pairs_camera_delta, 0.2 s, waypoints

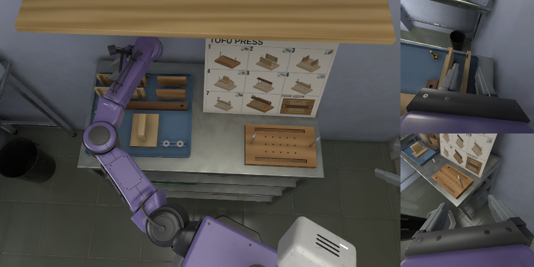R 544 78 863, -55 -27 79, 69 -68 25, 94. L -313 -226 1095, -72 22 65, 2 -94 34, 40. Base. Camera 1048, -1 -35 -94

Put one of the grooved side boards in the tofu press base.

R: position x=+0 y=+0 z=+0 | L: position x=+1 y=+7 z=+19 | base forward=+0 left=+0 turn_left=+0.0
